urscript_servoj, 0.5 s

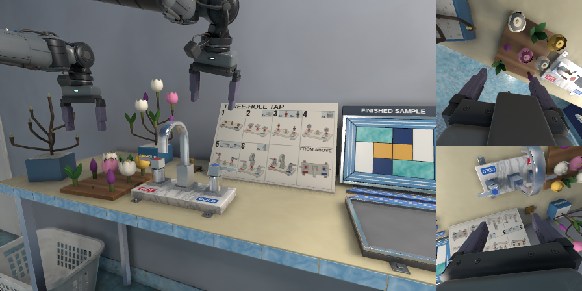R joints -23 -7 -9 131 69 -85 -49, 324 -233 276, 35 11 -93, 25 95 21, 94. L joints -6 1 -11 103 -2 -97 13, 389 172 196, 0 0 -100, 0 -100 0, 94. Torso joints 708. Base. Camera -267 -299 275, 98 9 -20, 9 -100 0
servoj([-0.3927, -0.1165, -0.1567, 2.2876, 1.2072, -1.4817, -0.8569]) # right
rq_move(1) # right
servoj([-0.1058, 0.0162, -0.1957, 1.8048, -0.0370, -1.6980, 0.2331]) # left
rq_move(0) # left
set_torso([0.708])
set_base([0.000, 0.000, 0.0000])

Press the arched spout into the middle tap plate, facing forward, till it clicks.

halt
